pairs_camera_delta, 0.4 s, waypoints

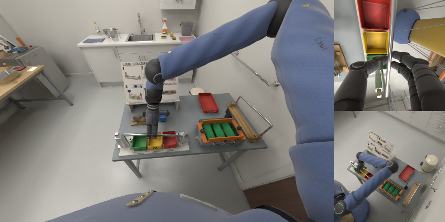R -86 129 633, -11 82 56, 9 57 -82, 6, tips 0 -14 176, 15 14 178, -15 14 178. Base. Head 6 48. Camera 744, 0 -67 -74

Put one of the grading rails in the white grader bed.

position x=-1 y=+6 z=+7 rotation rx=+0.1 ry=+0.0 rz=+0.1 grip=-6 thumb thumb_x=+0 thumb_y=+21 thumb_z=-10 index index_x=+0 index_y=-15 index_z=-6 middle middle_x=+0 middle_y=-17 middle_z=-7 | head pan=-0.1 tilt=+0.0
